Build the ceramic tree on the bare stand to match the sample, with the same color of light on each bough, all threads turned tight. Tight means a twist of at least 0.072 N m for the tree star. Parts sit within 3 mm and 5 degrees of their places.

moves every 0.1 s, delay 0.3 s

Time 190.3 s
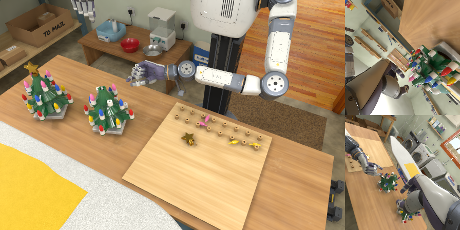C548 R427616476500600500512500401011t515529624i515566625m507544575r490540566l479539560e426607571 L463663438415500447552480417012t515472624i515434625m506457572r490460566l478461560e596654423

L548506481488514489500
L548506481488514489500
L547507482488514489500
L547507481487514489500
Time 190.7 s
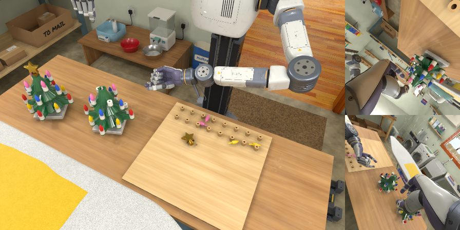C548 R427616476500600500512500401011t515529624i515566625m507544575r490540566l479539560e426607571 L481666433407505463532460414012t515472624i515434625m506457574r490460566l478461560e609629410

L547507481487514489500
L548507480487514489500
L548508480488514489500
L548508480488514489500
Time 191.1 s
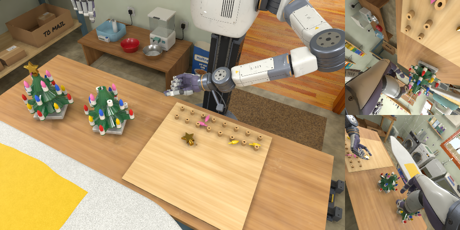C548 R427615476500600500512500401011t515529624i515566625m507544575r490540566l479539560e426607571 L499669427403513479510443418012t515472624i515434625m506456574r490460566l478461560e617605408

L547508480487514489500e513471509
L547509480487514489500e516479509
L547510479487514488500e522490508
L546510480487513489500e525497508
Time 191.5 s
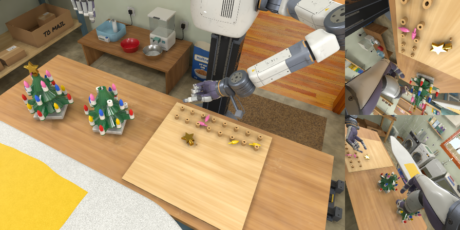C548 R427615476500600500512500401011t515529624i515566625m507544575r490540566l479539560e426607571 L518672421403524493488431429012t515472624i515434625m506456574r490460566l478461560e622588410

L546510480487514489500e527501508
L546510480487514489500e525503508
L546510479487514488500e524504508
L545510480487513489500e522506508
